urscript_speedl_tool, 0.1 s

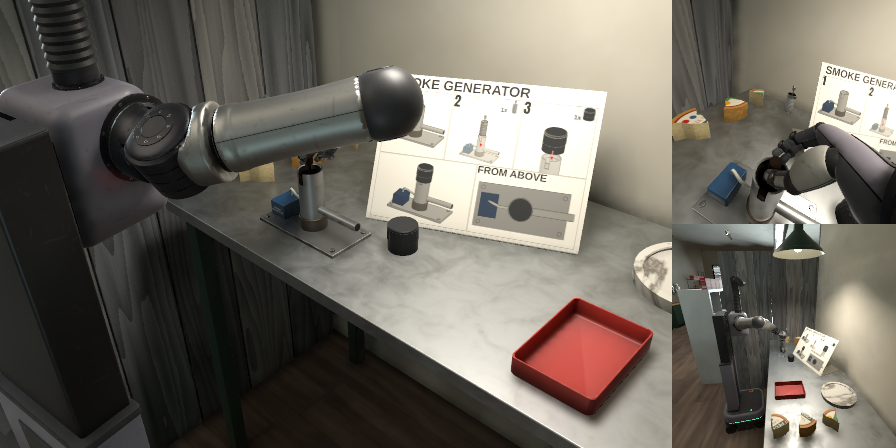R -77 551 1144, -39 83 40, 72 0 69, 17, tips 13 25 105, 20 54 106, 5 55 105, -8 34 55. Base. Camera 1563, -3 52 85, 100 5 0

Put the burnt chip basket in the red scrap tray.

speedl(in_tool([0.000, 0.000, 0.000, 0.00, 0.00, 0.00]), a=5)
rq_move(232)
set_thumb([0.000, 0.021, 0.000])
set_index([0.000, -0.017, 0.001])
set_middle([0.000, -0.015, 0.000])
set_ring([0.000, 0.000, 0.000])
set_base([0.000, 0.000, 0.00])
